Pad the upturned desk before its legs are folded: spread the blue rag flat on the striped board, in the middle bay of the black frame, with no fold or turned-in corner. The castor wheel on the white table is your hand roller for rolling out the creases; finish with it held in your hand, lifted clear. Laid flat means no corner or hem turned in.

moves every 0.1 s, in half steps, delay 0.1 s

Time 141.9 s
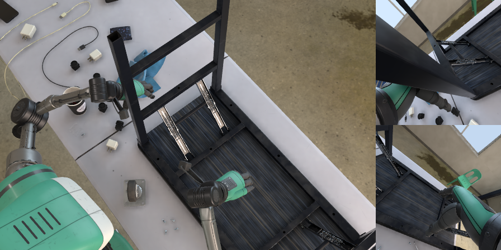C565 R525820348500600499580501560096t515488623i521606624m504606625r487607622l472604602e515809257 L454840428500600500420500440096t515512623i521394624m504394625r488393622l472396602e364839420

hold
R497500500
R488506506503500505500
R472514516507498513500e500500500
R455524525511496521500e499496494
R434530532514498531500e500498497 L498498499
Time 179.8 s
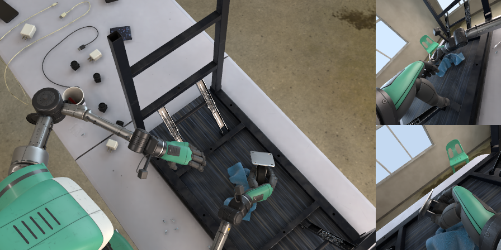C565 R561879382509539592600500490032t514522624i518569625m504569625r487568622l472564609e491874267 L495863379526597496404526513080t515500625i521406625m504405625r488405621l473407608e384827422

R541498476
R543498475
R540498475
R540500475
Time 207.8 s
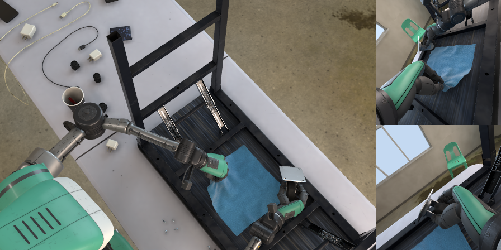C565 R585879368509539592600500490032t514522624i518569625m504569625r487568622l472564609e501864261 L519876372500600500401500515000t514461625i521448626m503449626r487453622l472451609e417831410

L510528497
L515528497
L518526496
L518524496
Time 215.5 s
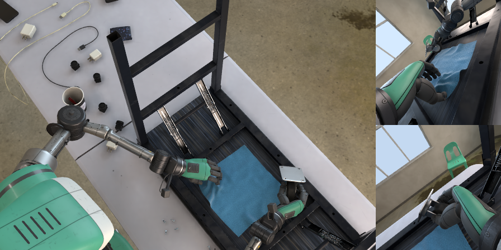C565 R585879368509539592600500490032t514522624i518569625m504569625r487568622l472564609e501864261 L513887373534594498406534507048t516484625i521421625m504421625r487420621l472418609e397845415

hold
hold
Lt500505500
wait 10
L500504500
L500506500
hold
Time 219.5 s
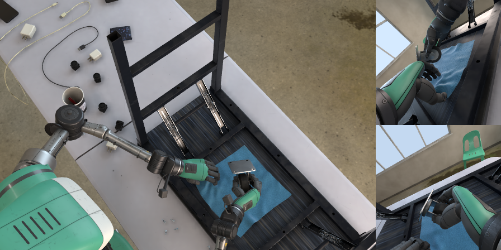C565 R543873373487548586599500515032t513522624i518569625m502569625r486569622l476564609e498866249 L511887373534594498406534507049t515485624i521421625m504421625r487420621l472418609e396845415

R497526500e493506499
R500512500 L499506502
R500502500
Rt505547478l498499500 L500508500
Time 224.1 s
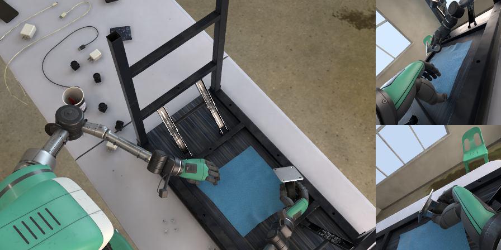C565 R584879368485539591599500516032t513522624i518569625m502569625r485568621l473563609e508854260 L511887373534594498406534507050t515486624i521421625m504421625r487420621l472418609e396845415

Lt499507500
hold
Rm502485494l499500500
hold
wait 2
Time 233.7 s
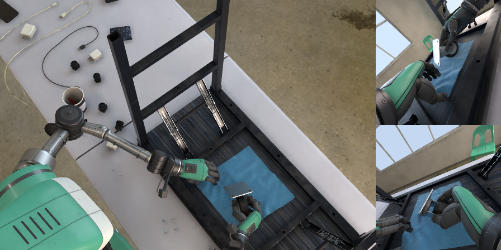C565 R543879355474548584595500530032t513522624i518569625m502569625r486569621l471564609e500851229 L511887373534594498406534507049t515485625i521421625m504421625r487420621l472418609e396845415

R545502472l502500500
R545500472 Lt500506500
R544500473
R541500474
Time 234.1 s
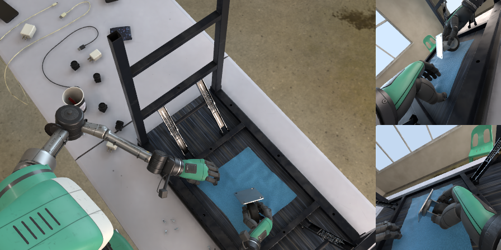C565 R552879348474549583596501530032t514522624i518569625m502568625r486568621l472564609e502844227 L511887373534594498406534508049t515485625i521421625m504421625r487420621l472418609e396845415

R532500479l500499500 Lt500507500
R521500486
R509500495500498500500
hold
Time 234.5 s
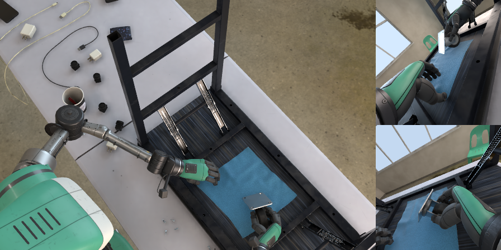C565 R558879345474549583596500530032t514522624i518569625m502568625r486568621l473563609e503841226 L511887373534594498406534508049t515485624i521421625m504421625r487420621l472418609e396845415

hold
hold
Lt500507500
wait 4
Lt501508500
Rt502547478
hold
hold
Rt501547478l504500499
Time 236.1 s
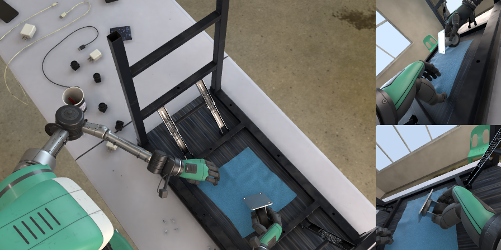C565 R558879345473549583595501530032t513522624i518569625m502569625r486568621l476563609e503841226 L511887373534594498406534507050t515485624i521421625m504421625r487420621l472418609e396845415

hold
Rt503547478l498500500 Lt500507501
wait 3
Rl500499500 L499508502
hold
hold
Rl503498500 Lt500507500
hold
hold
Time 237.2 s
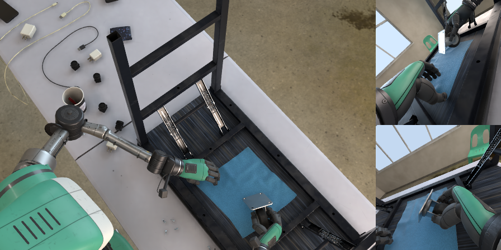C565 R558879345473549583595501530032t513522624i518569625m502569625r486568621l474564609e503841226 L511887373534594498406534507050t515485625i521421625m504421625r487420621l472418609e396845415

Rl499500500
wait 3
Rl499499500 Lt500507499
hold
Rl498498500
hold
Lt500507501
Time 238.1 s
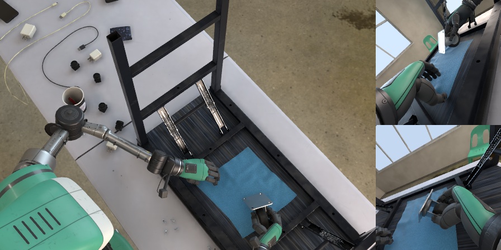C565 R558879345473549583595501530032t513522624i518569625m502569625r486568621l473563609e503841226 L511887373534594498406534507050t515486623i521421625m504421625r487420621l472418609e396845415

Rl499501500 L500508500
Lt500506501
hold
Rl501499500 L499508502
hold
Lt500506501
Rl503499499
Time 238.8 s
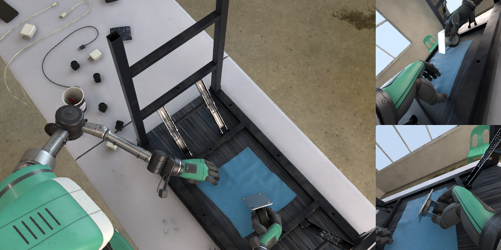C565 R558879345473549583595501530032t513522624i518569625m502569625r486568621l473564609e503841226 L511887373534594498406534507050t515486624i521421625m504421625r487420621l472418609e396845415

L500508500
Rl501498499
Rl499500500
hold
L499508502
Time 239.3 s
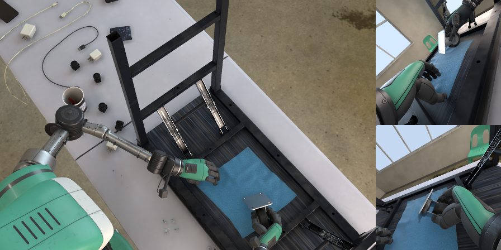C565 R558879345473549583595501530032t513522624i518569625m502569625r486568621l474564609e503841226 L511887373534594498406534507050t515486625i521421625m504421625r487420621l472418609e396845415

Rt504548478l498499500 Lt501505500
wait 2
R502498501
hold
R500496500
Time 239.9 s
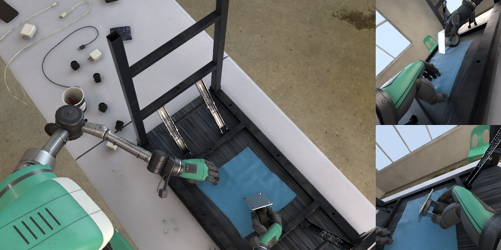C565 R558879345473549583595501530032t513522624i518569625m502569625r486568621l472563609e503841226 L511887373534594498406534507050t515486624i521421625m504421625r487420621l472418609e396845415

R500490500 Lt500506500
R496480502l498499500
R482464506500498500500
R463456514500494500500 Lt500505500
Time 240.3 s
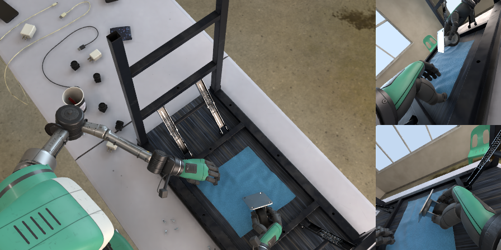C565 R557877345473549583595501530032t513522624i518569625m502569625r486569621l471563609e503840226 L511887373534594498406534508050t515486624i521421625m504421625r487420621l472418609e396845415

R437466525501490498500l499501500
R419484528501488498500
R413498531500486500500 L500506500
R422504528500486500500l502499500
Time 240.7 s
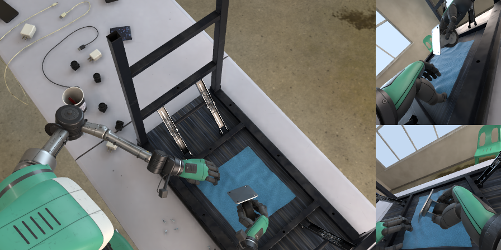C565 R543871350468549581593500537032t513522624i518569625m502569625r486569621l470564609e503839224 L511887373534594498406534507050t515486624i521421625m504421625r487420621l472418609e396845415

R450524519 L500508500t500505500
R478538508500496500500
R493538502l504498500
R497526500
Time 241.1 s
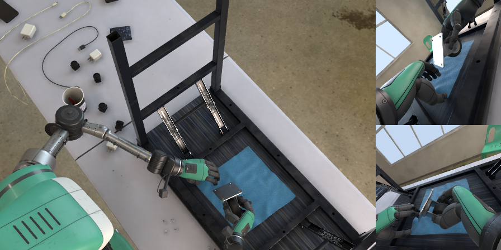C565 R534877353463549579591500542032t513522624i518569625m502569625r486569621l472564609e502842225 L511887373534594498406534507050t515486624i521421625m504421625r487420621l472418609e396845415

R500512500l501498499 Lt500504501
hold
Rl497499500
hold
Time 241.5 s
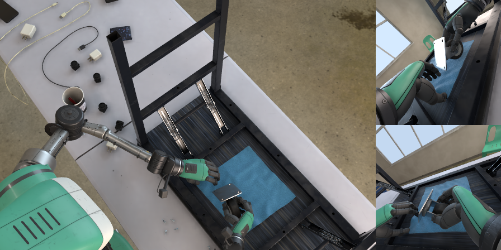C565 R533879353463549579591500542032t513522624i518569625m502569625r486569621l474563609e502843226 L511887373534594498406534507050t515485624i521421625m504421625r487420621l472418609e396845415

hold
R501502498l498501500
R502502494
R507500488
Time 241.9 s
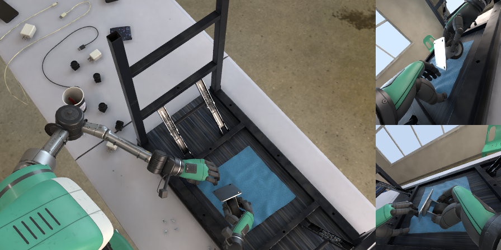C565 R533879353463549579591500542032t513522624i518569625m502569625r486568621l471564609e502843225 L511887373534594498406534507049t515485624i521421625m504421625r487420621l472418609e396845415

R514500475l502499500 Lt501505500
R520500465
R522500459
R523500457m501486495l503499500 L500506500
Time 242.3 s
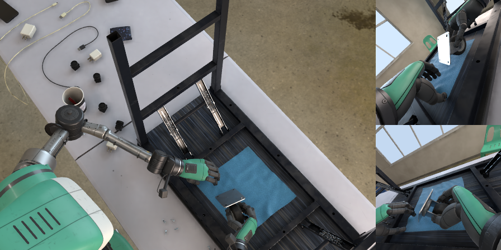C565 R536879347463549579591500542032t513522624i518569625m502569625r486568621l472564609e502839223 L511887373534594498406534507049t515485624i521421625m504421625r487420621l472418609e396845415

R525500458502498501500
R522500462 L500508500
R517500468m502486495l500498499
R513498477
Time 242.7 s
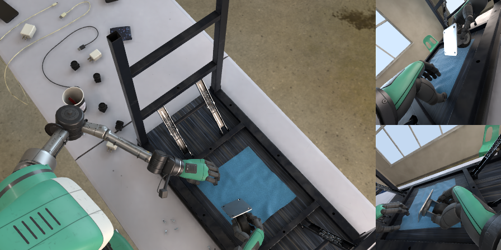C565 R541879338462548579590501543032t513522624i518569625m502569625r486568621l475563609e499836218 L511887373534594498406534507050t515485624i521421625m504421625r487420621l472418609e396845415

R507498488
Rl499500500
hold
hold
hold
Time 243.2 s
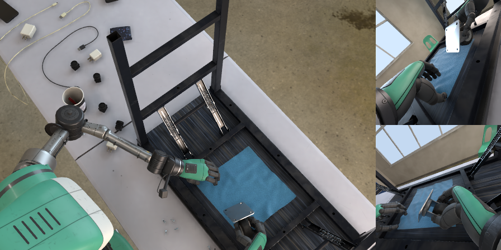C565 R543879336462548579590500543032t513522624i518569625m502569625r486568621l474563609e498836216 L511887373534594498406534507049t515485624i521421625m504421625r487420621l472418609e396845415

hold
hold
hold
hold
Rl498499500
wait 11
R500500500
hold
hold
hold
hold
hold
hold
hold
hold
Lt500505501
hold
L499508502
L499508502t500505500
Rl501500500
hold
Lt500506500
Rl500498500
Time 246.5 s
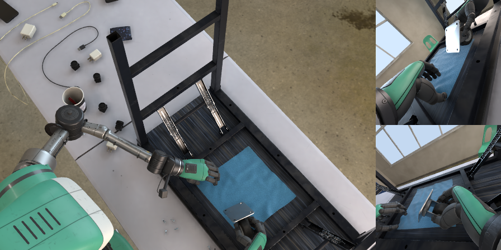C565 R543879336462548579590500543032t513522624i518569625m502569625r486568621l473563609e498836216 L511887373534594498406534507049t515485624i521421625m504421625r487420621l472418609e396845415

hold
hold
Rl499500500
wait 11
R500498500
hold
R500494500
R500486500l501500500
R501478506
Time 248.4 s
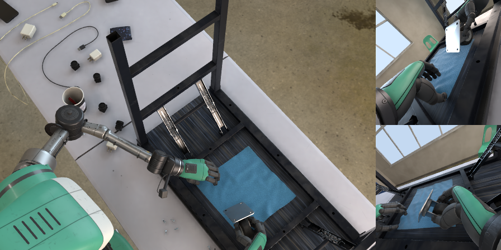C565 R543879336462548579590501543032t513522624i518569625m502569625r486569621l472564609e498836216 L511887373534594498406534507050t515486624i521421625m504421625r487420621l472418609e396845415

R499468524500502500500
R497464549502504501500l501498499
R498474574503506500500
R497488592504506501500
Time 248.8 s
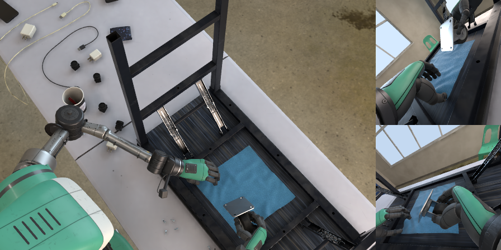C565 R542873341463548580591500542032t513522624i518569625m502569625r486569621l473564609e500834219 L511887373534594498406534507050t515486624i521421625m504421625r487420621l472418609e396845415

R498494600504506501500
R498494600504508501500
R498494600504510501500
R496494599503508502500l499499500
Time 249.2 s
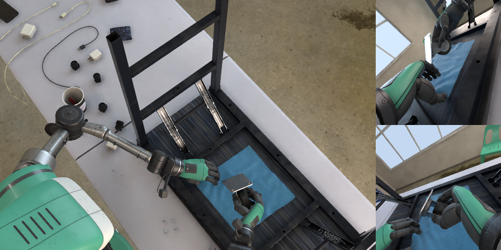C565 R541871362466545582592499538032t513522624i518569625m502569625r486569621l473564609e506843233 L511887373534594498406534507050t515486624i521421625m504421625r487420621l472418609e396845415

R496496599503508502500
R496496599504508501500 L500506500
R498500597504508501500 Lt499505500
R497506589503508502500
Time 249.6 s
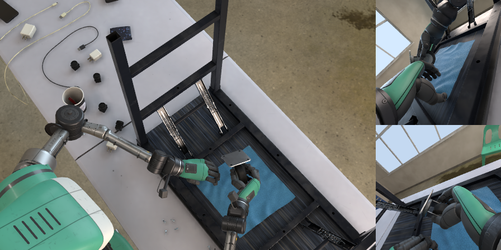C565 R541870383470543585594499534032t512522624i518569625m502569625r486569621l472564609e507855253 L511887373534594498406534507050t515486624i521421625m504421625r487420621l472418609e396845415

R497524559503506502500
R499542527 Lt500504500
R502542507
R502530501
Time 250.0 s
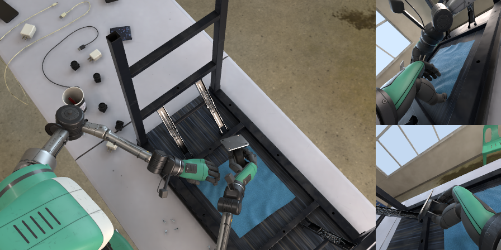C565 R540875397472541587595500530032t512522624i518569625m502569625r486569621l472564609e504860267 L511887373534594498406534507050t515486624i521421625m504421625r487420621l472418609e396845415

R500514500
L499506502
Lt500503500
hold
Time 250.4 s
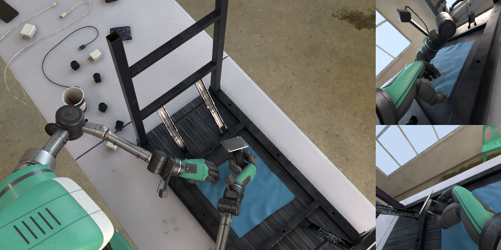C565 R540879397473541587595500530032t513522624i518569625m502569625r486569621l472564609e503862267 L511887373534594498406534507050t515486624i521421625m504421625r487420621l472418609e396845415

L499508502
Lt500503501
R504500501 L500506500
R511500506
R521500512
R529500518
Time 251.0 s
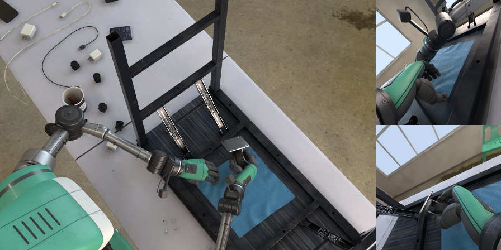C565 R541879398473541587595500530032t513522624i518569625m502569625r486569621l472564609e503861268 L511887373534594498406534507050t515485625i521421625m504421625r487420621l472418609e396845415

R535500520
R537502521502502501500
R537500521
R536500523
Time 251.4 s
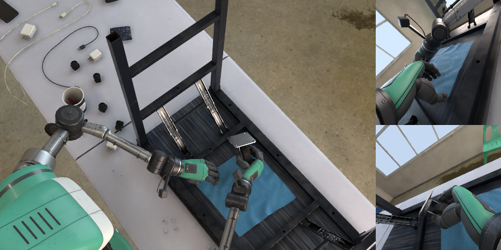C565 R548879402473540587595500530032t513522624i518569625m502569625r486569621l472563609e505857274 L511887373534594498406534507050t515485625i521421625m504421625r487420621l472418609e396845415

R531500519
R523500513
R512500507
R506498502 Lt501504500
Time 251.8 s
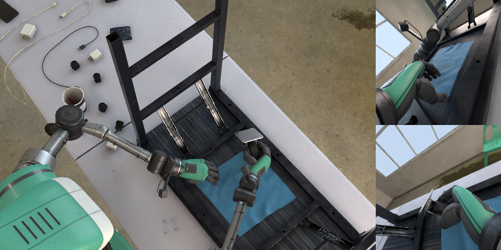C565 R554879406473540588596500529032t513522624i518569625m502569625r486569621l472563609e506851281 L511887373534594498406534507050t515485625i521421625m504421625r487420621l472418609e396845415

hold
hold
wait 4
R500500500
hold
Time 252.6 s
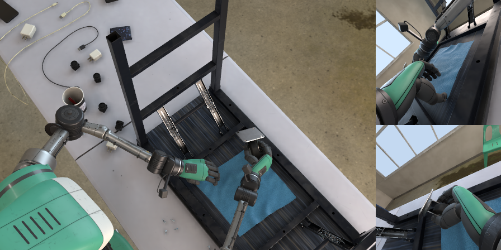C565 R555879406473540588596500529032t513522624i518569625m502569625r486569621l472563609e507850281 L511887373534594498406534507050t515486624i521421625m504421625r487420621l472418609e396845415

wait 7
R500500500502500501500
hold
hold
hold
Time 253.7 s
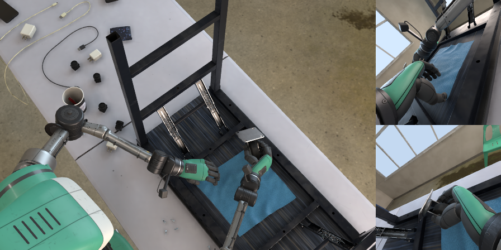C565 R555879406473539588596500529032t513522624i518569625m502569625r486569621l472563609e507850281 L511887373534594498406534507050t515486624i521421625m504421625r487420621l472418609e396845415

hold
hold
hold
hold
hold
hold
hold
Lt500504500
hold
hold
hold
hold
hold
hold
Lt500503500
hold
hold
hold
hold
Lt500503501
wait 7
Lt499503500
hold
hold
hold
hold
hold
hold
R500498500
hold
R502494501
R503480500 Lt499504500
R500460497 L500504503
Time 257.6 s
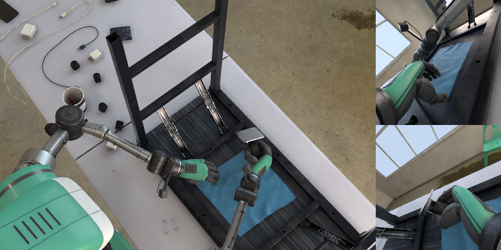C565 R555878406473539588596501529032t513522624i518569625m502569625r486569621l472563609e507850281 L511887373534594498406534507050t515485624i521421625m504421625r487420621l472418609e396845415

R502438484 L500492503
R506426467 L499478502
R510426439e523476432 L497454500500500500500t500501500
R510436416e522474413 L490438500500498503500t501498500
